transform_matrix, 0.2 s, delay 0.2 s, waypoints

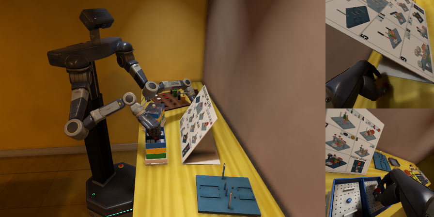R 536 -202 150, 13 0 -99, 98 -16 13, 3, tips 16 35 124, 15 61 125, 7 45 63, -10 43 56, -22 42 51. L 592 316 38, 13 -6 -99, -91 39 -14, 16, tips 15 -25 124, 15 -68 126, 7 -43 75, -10 -40 66, -21 -39 60. Base. Camera 998 -1000 795, -41 79 -46, 89 45 -2
right matrix: 0.154 0.979 0.134 0.536 0.988 -0.156 0.004 -0.202 0.025 0.131 -0.991 0.150; gripper: 0.003; thumb: 0.016 0.035 0.124; index: 0.015 0.061 0.125; middle: 0.007 0.045 0.063; ring: -0.010 0.043 0.056; little: -0.022 0.042 0.051
left matrix: -0.396 -0.909 0.128 0.592 -0.918 0.392 -0.058 0.316 0.002 -0.141 -0.990 0.038; gripper: 0.016; thumb: 0.015 -0.025 0.124; index: 0.015 -0.068 0.126; middle: 0.007 -0.043 0.075; ring: -0.010 -0.040 0.066; little: -0.021 -0.039 0.060
base: 0.000 0.000 0.000

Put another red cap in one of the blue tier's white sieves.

right matrix: 0.151 0.979 0.134 0.536 0.988 -0.153 0.003 -0.204 0.024 0.132 -0.991 0.144; gripper: 0.000; thumb: 0.017 0.046 0.121; index: 0.017 0.050 0.122; middle: 0.007 0.044 0.064
left gripper: 0.015; index: 0.015 -0.069 0.126; middle: 0.006 -0.044 0.075; little: -0.021 -0.038 0.060
